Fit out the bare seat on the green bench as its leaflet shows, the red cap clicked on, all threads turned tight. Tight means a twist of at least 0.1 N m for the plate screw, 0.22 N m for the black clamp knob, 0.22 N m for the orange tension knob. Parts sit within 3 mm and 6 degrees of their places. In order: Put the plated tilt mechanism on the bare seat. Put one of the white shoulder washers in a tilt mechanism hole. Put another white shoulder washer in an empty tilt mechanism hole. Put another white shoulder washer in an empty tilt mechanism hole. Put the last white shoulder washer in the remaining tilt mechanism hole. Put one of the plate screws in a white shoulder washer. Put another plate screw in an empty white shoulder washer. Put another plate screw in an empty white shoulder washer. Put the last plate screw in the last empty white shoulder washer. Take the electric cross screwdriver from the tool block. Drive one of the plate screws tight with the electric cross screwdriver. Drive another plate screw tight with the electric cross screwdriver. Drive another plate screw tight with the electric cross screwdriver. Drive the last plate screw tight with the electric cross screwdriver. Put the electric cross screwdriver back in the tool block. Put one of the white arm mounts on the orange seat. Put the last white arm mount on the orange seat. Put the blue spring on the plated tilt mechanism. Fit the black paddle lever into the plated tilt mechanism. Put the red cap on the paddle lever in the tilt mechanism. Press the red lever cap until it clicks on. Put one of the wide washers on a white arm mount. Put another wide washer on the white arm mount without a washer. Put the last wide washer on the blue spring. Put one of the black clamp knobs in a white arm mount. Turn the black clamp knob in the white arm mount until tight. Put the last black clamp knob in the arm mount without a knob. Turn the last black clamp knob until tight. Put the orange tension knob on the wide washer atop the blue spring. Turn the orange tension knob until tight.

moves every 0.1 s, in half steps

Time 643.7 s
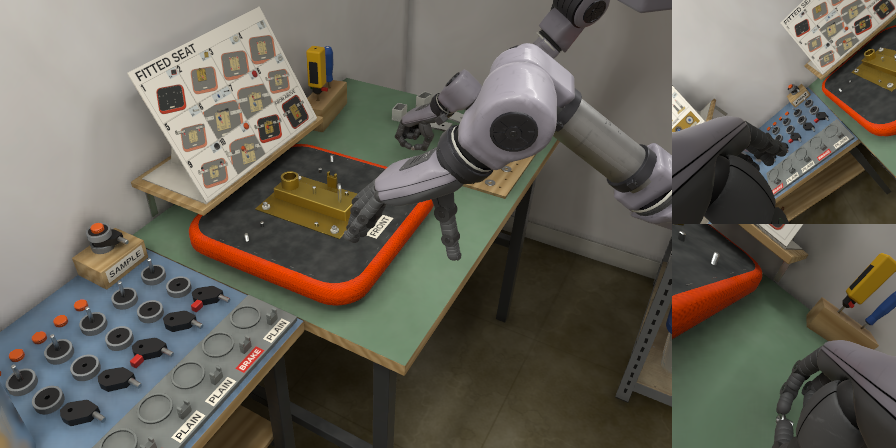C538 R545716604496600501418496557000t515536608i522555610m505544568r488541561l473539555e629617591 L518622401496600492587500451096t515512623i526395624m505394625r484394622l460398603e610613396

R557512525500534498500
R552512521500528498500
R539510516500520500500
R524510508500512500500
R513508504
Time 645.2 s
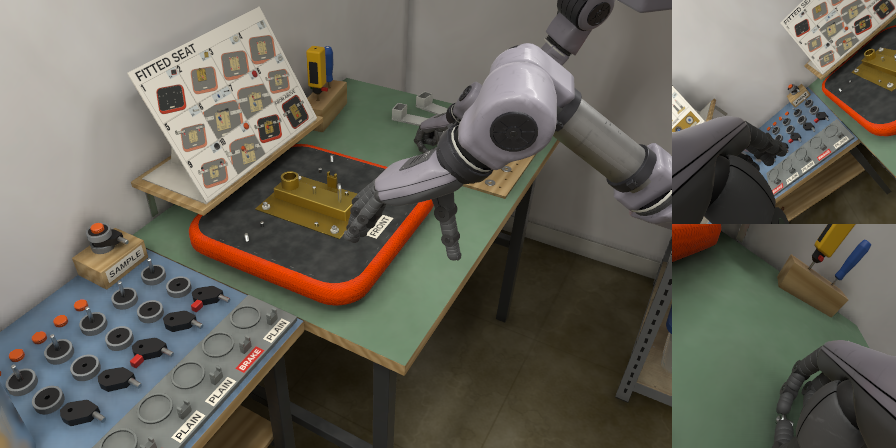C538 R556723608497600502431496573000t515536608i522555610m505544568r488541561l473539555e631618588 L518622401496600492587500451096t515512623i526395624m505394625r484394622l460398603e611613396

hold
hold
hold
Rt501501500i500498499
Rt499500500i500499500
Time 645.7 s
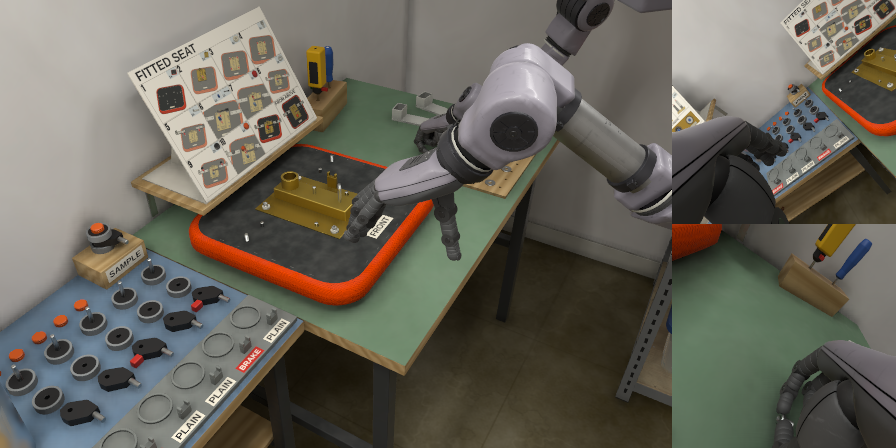C538 R556724608497600502431496573000t515535608i522555610m505544568r488541561l473539555e630618588 L518622401496600492587500451096t515512623i526395624m505394625r484394622l460398603e610613396

Rt500499500i500501500
Rt500499500
Rt500499500i500502500
Rt500498500i500502500
Rt500495500i500505500
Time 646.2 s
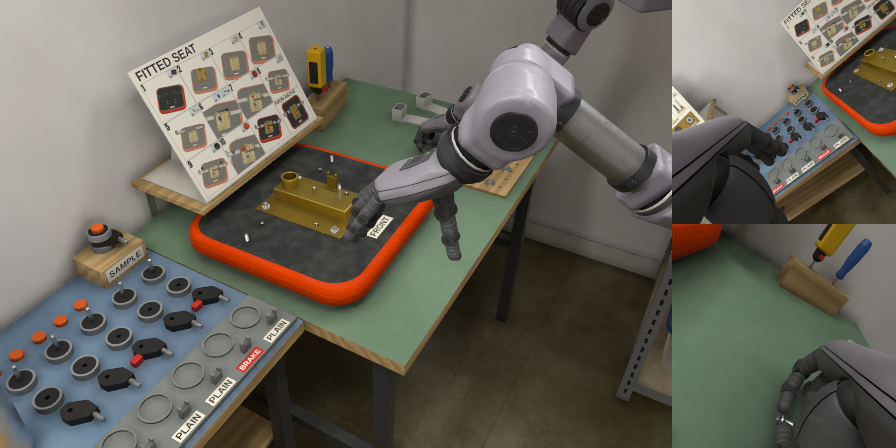C538 R556724608497600502431496573002t515533608i522557610m505544568r488541561l473539555e630618588 L518622401496600492587500451096t515512623i526395624m505394625r484394622l460398603e611613396

Rt501495500i501507500m500500503r500499503l500499502
Rm500500504r500499504l500499503
Rt500499500i500503500m500500505l500499503
Rr500500502l500500502
hold
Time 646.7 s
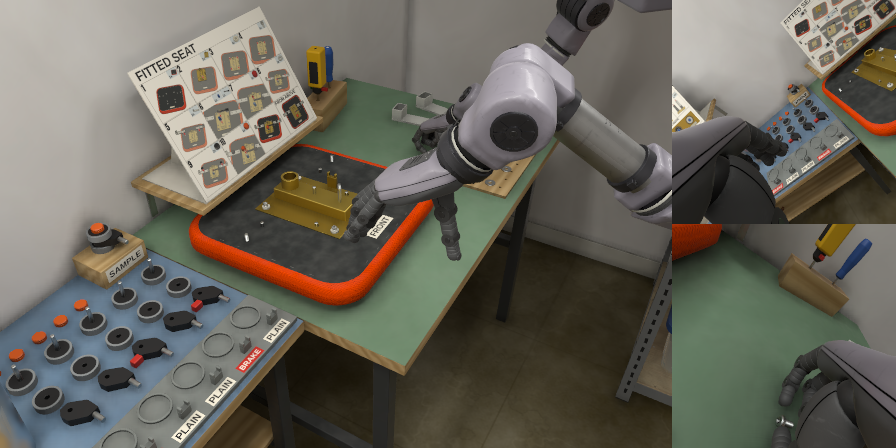C538 R556724608497600502431496573009t515529608i522564610m505543574r489540565l473538559e630618588 L518622401496600492587500451096t515512623i526395624m505394625r484394622l460398603e611613396

R500496500r500500501l500500501
R500490500502500500500
R502486502508500497500
R502488502515498491500
R503490504520496488500
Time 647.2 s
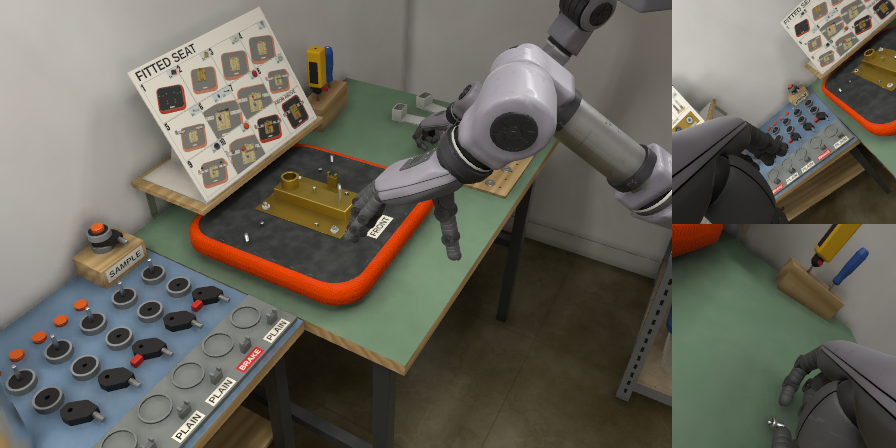C538 R557721609501600510431494572009t515529608i522564610m505543574r489540566l473538559e631618587 L518622401496600492587500451096t515512623i526395624m505394625r484394622l460398603e610613396

R501490504524496486500
R503492506524498486500
R503492504524498488500
R500492502521498490500
R500496502513500492500
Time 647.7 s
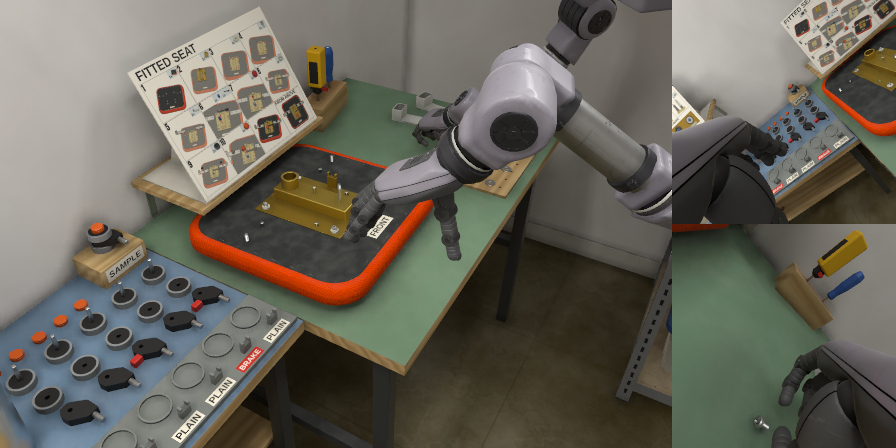C538 R558719611512595529428488568009t515529608i522564610m505543574r489540566l473538559e630620582 L518622401496600492587500451096t515512623i526395624m505394625r484394622l460398603e610613396

R502498502507500495500
hold
R500500502504500499500
R500500500502500500500
hold
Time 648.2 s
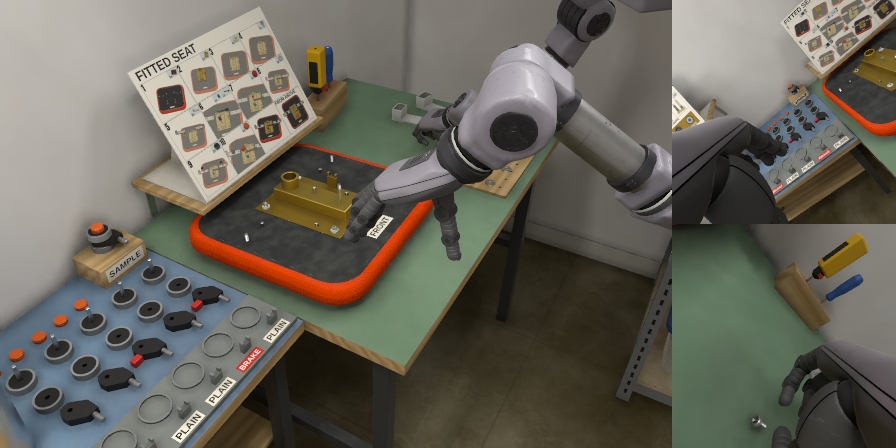C538 R558718611513594532428487568009t515529608i522564610m505543574r489540566l473538559e629621581 L518622400496600492587500451096t515512623i526395624m505394625r484394622l460398603e610613396

hold
hold
hold
R498502498508500497500i500499500
R497504496517502491500t501502499i500497498m500500499r500500499l500500499
R497506492522502486500t500501500i500498500m500500501r500500501l500500501
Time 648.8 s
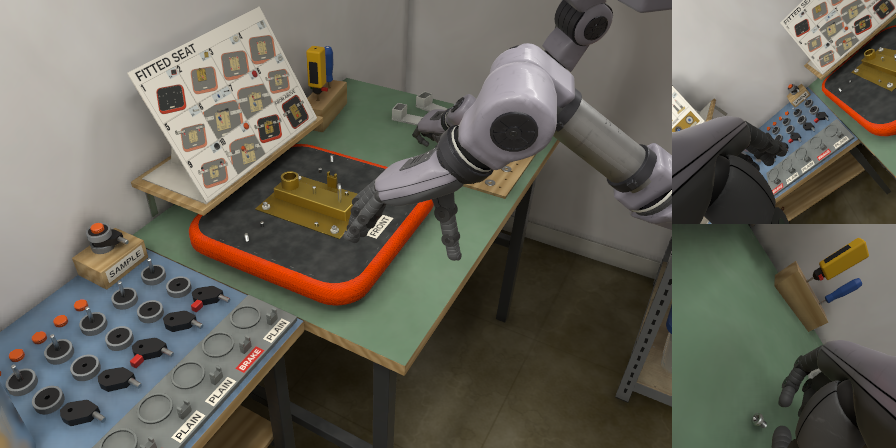C538 R558719611517590539428485567007t516530608i522562609m505543573r489540565l473538559e627622579 L518622401496600492587500451096t515512623i526395624m505394625r484394622l460398603e611613396

R497506492526504485500i500499500m500500501r500500501l500500501
R497506494528504485500t500502500i500499500m500500498r500500498l500500499
R497508492528504483500t500499500i500499500m500501500r500500499l500500499
R497508494528504483500t501502499i500498499m500500499r500500499l500500499
R497508494528504485500t500500501i500501500m500500501r500500502l500500501
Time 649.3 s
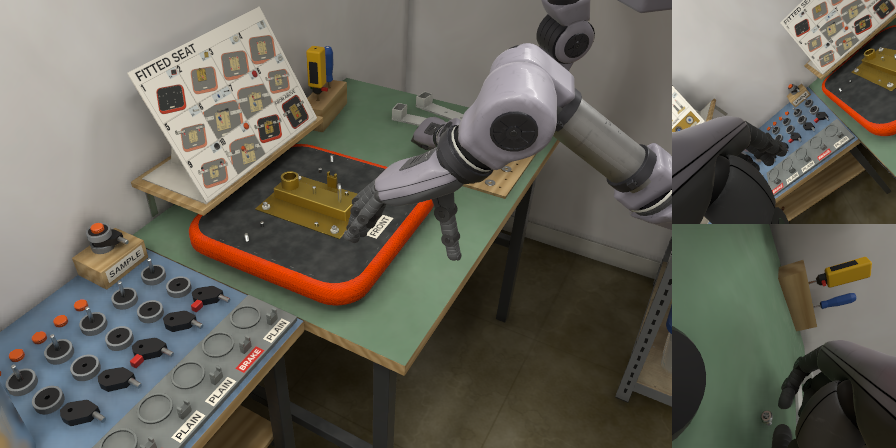C538 R558720610531574559427479565006t516531608i522560609m505544573r489540565l473538559e616628570 L518622401496600492587500451096t515512623i526395624m505394625r484394622l460398603e610613396

R497506494526506485500
R497508494522506488500t500500501i500501501m500500501r500500501
R497514496517504491500
R500520498
R500514500502500498500
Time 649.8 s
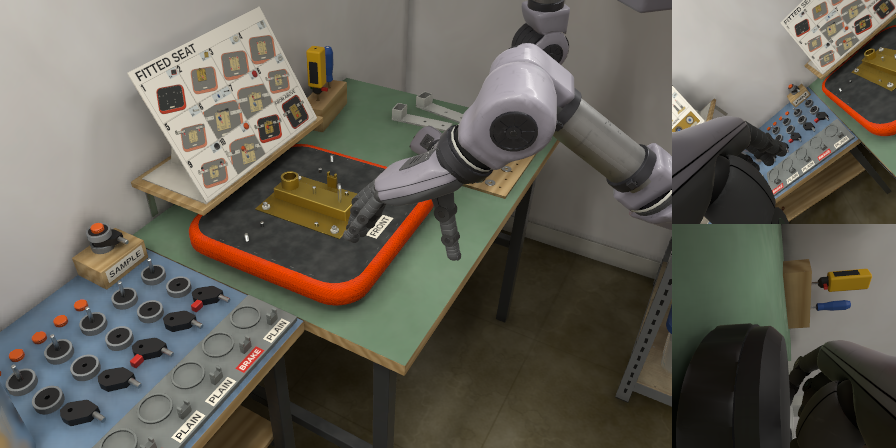C538 R557723609539562568427475564005t514532608i522561610m505544574r489540566l473538560e602631564 L518622400496600492587500451096t515512623i526395624m505394625r484394622l460398603e610613396

hold
hold
Rt502501500i500498500
Rt502505500i500495500
hold
Ri499495500
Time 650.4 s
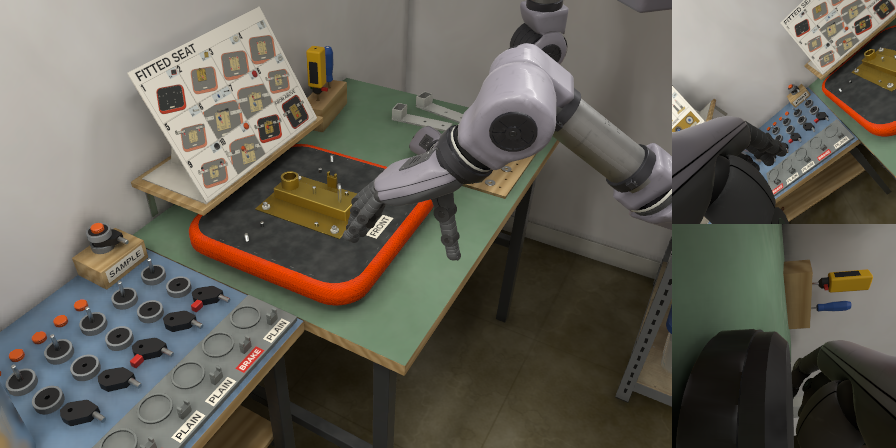C538 R557723610539562569427475564000t515536608i522559610m505544574r489540566l473538560e601631563 L518622401496600492587500451096t515512623i526395624m505394625r484394622l460398603e611613396

Rt500502501i499495500
Rt500498500i500499499l500500499
Rm500500499r500500499
Rt501501499i500498499m500500498r500500498
Rt501501500l500500499
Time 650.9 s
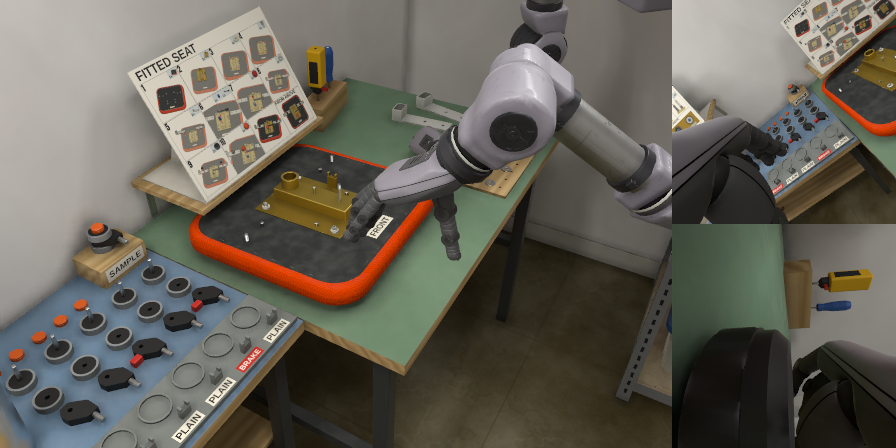C538 R557723610539561569427475564000t515536608i522558609m505544573r489540565l473538559e601631563 L518622401496600492587500451096t515512623i526395624m505394625r484394622l460398603e610613396

Ri500497500
hold
hold
R506502499
hold
R504500499
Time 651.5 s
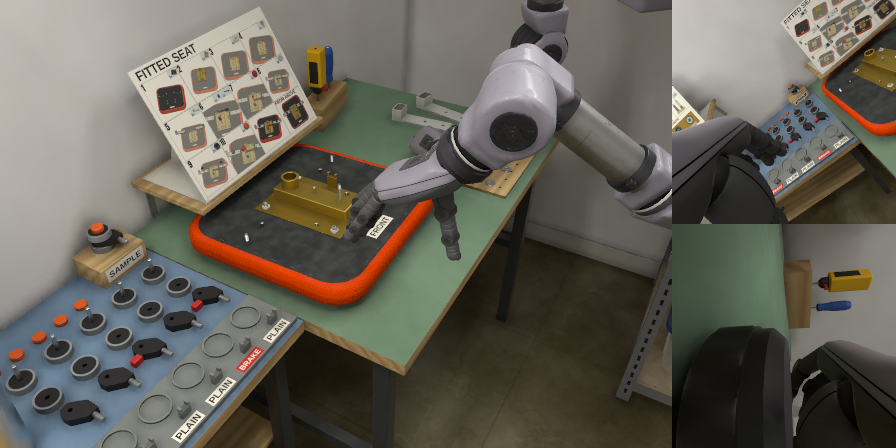C538 R557723610539562568427475564000t515536608i522557610m505544572r489540564l473538558e602631564 L518622401496600492587500451096t515512623i526395624m505394625r484394622l460398603e611613396

hold
R502498500
R500496500
R500494500
R500492500
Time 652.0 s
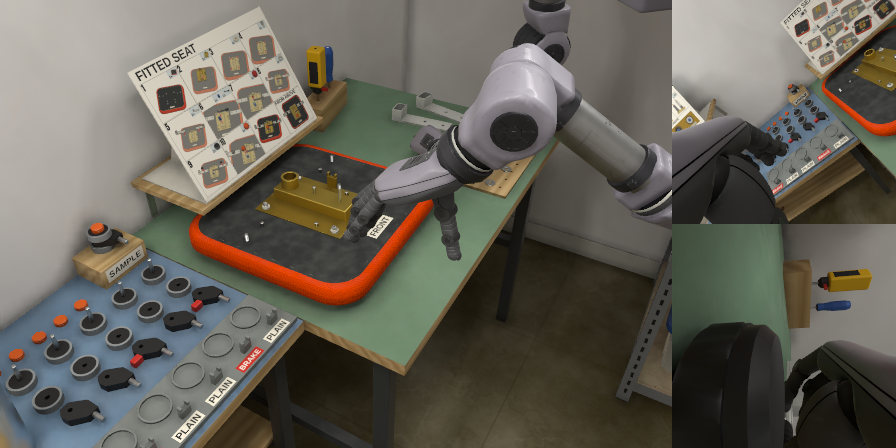C538 R558722610539562568427475564000t516535608i522557610m505544572r489540564l473538558e603631564 L518622401496600492587500451096t515512623i526395624m505394625r484394622l460398603e610613396

R500488500
R500486500
R502488500
R500490500
R500494500
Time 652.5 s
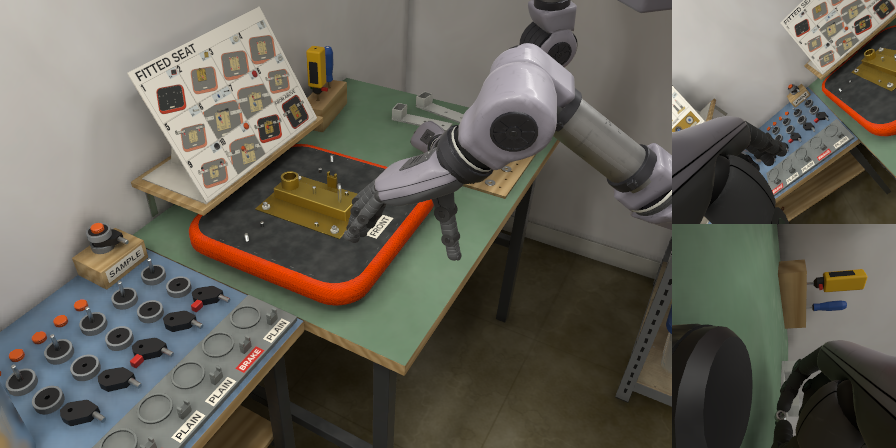C538 R558719609539562568427475564000t516535608i522557610m505544572r489540564l473538558e607631565 L518622401496600492587500451096t515512623i526395624m505394625r484394622l460398603e610613396

hold
hold
hold
R500480500
R498460498
